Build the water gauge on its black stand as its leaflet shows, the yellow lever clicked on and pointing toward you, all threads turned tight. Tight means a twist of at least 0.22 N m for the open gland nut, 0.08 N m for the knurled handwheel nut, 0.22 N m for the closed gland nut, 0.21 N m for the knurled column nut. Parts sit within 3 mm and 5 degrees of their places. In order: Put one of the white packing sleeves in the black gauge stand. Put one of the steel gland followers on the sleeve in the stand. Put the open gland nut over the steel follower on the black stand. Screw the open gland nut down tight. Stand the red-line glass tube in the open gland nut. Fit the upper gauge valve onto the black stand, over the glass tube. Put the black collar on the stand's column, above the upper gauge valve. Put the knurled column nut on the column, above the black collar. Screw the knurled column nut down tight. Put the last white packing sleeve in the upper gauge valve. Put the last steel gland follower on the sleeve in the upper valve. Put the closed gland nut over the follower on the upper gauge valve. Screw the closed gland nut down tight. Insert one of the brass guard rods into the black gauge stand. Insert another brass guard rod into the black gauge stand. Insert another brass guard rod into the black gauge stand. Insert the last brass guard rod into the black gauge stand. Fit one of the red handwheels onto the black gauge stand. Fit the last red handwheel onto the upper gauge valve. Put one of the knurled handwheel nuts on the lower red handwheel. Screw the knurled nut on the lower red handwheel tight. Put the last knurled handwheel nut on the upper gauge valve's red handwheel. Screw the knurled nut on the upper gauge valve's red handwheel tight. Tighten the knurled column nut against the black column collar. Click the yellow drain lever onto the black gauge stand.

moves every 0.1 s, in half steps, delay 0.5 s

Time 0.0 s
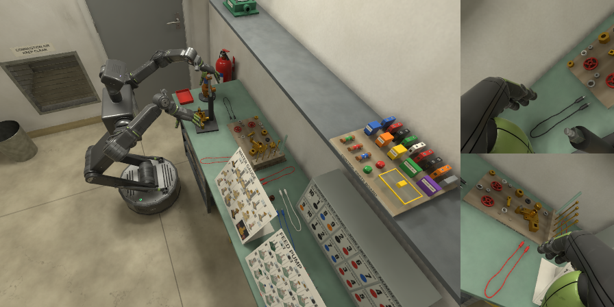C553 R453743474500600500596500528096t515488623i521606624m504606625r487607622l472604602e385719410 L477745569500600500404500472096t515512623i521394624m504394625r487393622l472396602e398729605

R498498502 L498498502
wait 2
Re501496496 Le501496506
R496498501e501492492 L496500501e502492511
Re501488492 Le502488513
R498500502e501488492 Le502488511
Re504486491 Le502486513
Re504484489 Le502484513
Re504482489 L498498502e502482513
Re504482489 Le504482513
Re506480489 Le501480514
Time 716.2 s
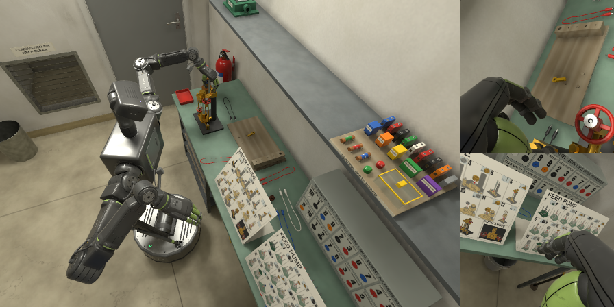C553 R466731341500600500600500495096t515488623i521606624m504606625r487607622l472604602e397716290 L480744555500600500402500521034t515478625i524428626m506428625r490460566l479460559e384711552

L508510520500478500500
L505504512502488501500
hold
hold
hold
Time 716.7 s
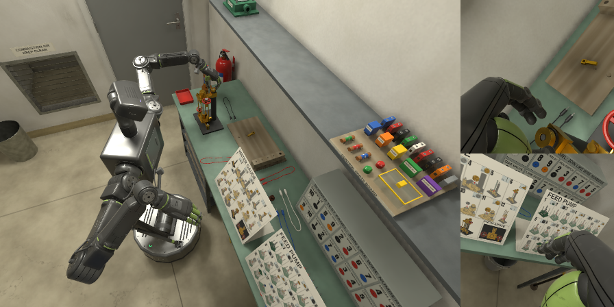C553 R466731341500600499600500495096t515488623i521606624m504606625r487607622l472604602e397716290 L483749563500600500400500490034t515478625i524428626m506428625r490460566l479460559e385707552

L501504498
L501512498
L501520498
L501522498500498500500
L501518498
L500512500500500500500
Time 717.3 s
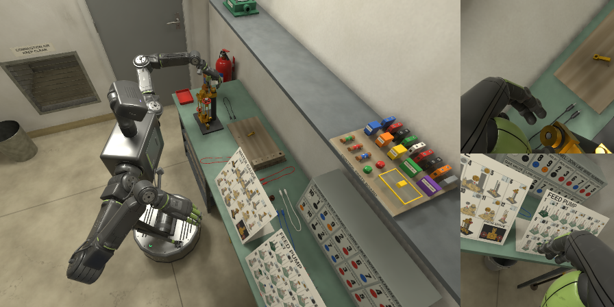C553 R466731341500600500600500495096t515488623i521606624m504606625r487607622l472604602e397716290 L484750565500600500401500485034t515478625i524428626m506428625r490460566l479460559e386707552

L500504500
hold
hold
Lt500494500i500506500m500505500
hold
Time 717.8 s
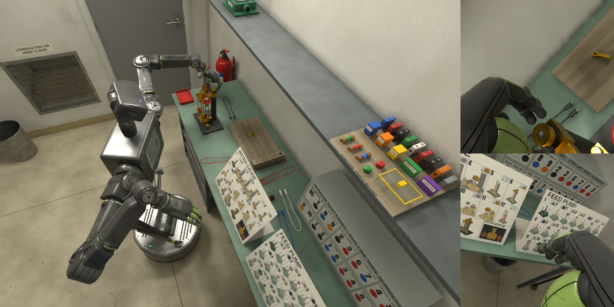C553 R466731341500600499600500495096t515488623i521606624m504606625r487607622l472604602e397716290 L484755565500600500401500484034t515478625i524428626m506428625r490460566l479460559e386707552

Lt500494500i500507500m500505500
Lt500500499i500507500m500505500
Lt500501500i500507500m500505500
Li500502499m500505500
Lt501494499i499505498m500502499
Lt502478494i498510496m500507496r500500498l500500498
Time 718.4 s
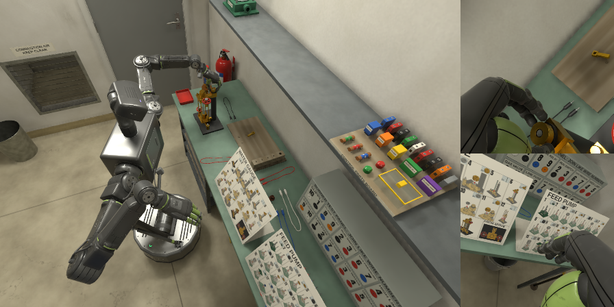C553 R466731341500600499600500495096t515488623i521606624m504606625r487607622l472604602e397716290 L484755565500600500401500484025t515474625i524434626m506433625r490460566l479460559e385707552

Lt504466487i497516494m499513493r500500497
Lt504464485i497518493m499516492l501500497
Li497519493m499518492r500500497
Lr500500497l501500498
Ll500500498
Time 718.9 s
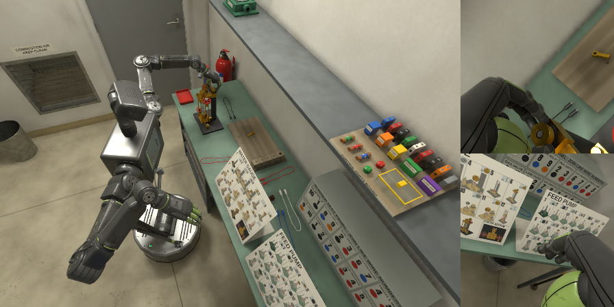C553 R466731341500600499600500495096t515488623i521606624m504606625r487607622l472604602e397716290 L485755565500600500401500484022t515474624i524438625m506436625r490460565l479460559e386707552

Lr500500497l500500498
hold
Lr500499497l500499498
hold
L500498500500504500500
